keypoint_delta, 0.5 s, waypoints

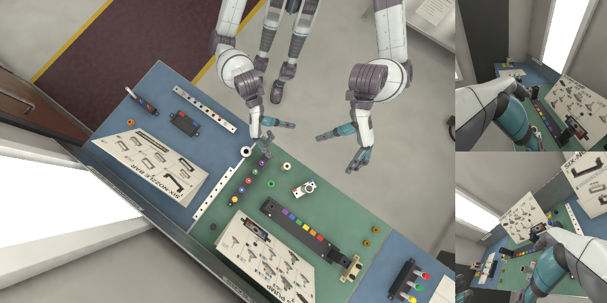R 191 901 208, 85 30 -43, -52 38 -76, 85, tips 21 -14 152, 22 129 153, 8 54 93. L 356 806 145, -48 77 -42, -65 1 76, 119, tips 21 14 152, 30 -130 154, 6 -130 154. Base. Camera 2014, -1 98 18, 100 1 0

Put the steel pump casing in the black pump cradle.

R648522436465606498416581516t500500500i500500500m500500500 L501500500500499500500500499t500500500i500500500m500500500 B500500500
